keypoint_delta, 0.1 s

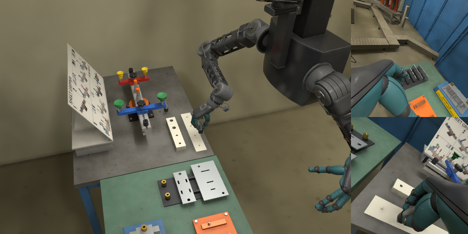R 97 1115 1215, 0 100 0, -99 0 -14, 9, tips 15 34 124, 24 57 125, 6 59 125, -10 42 57. L 393 799 597, -76 62 20, 5 -24 97, 96, tips 15 12 123, 21 -106 124, 4 -106 125, -13 -107 122. Base. Camera 1202, -2 65 76, 100 3 0

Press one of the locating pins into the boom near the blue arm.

R479475500491500498509500501t501514495i498494498m500492496r500500500 L500500500 B500500500
